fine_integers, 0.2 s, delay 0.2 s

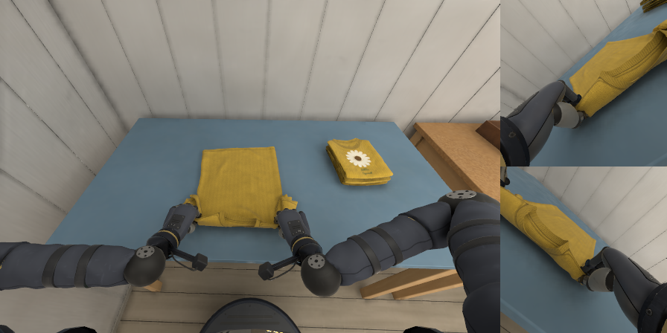R 380 -91 23, 36 6 -93, 91 16 37, 0, tips 14 47 124, 23 53 126, 4 45 125, -13 47 122, -28 49 110. L 396 165 23, 36 -6 -93, -92 15 -37, 0, tips 10 -45 122, 22 -47 125, 4 -54 129, -12 -47 122, -28 -88 110. Base. Head 0 48. Camera 129 0 574, 67 0 -74, 0 -100 0
37966,-9149,2283,18404,21999,4186,0,1362,4662,12371,2298,5300,12633,440,4491,12459,-1288,4695,12155,-2751,4908,10956,39581,16488,2301,-18521,21902,-4228,0,1011,-4457,12244,2200,-4715,12462,382,-5388,12871,-1215,-4681,12203,-2778,-8759,10975,0,0,0,-3,8380

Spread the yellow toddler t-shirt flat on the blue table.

38014,-9154,2271,18415,22008,4174,0,1962,7662,10671,1898,3400,11733,440,4091,12059,-1288,5095,12255,-2851,5308,10956,39612,16478,2307,-18528,21909,-4227,0,1911,-7257,10744,1900,-3215,11662,482,-3988,12071,-1315,-5081,12203,-2688,-8816,10957,-2,0,0,-5,8365
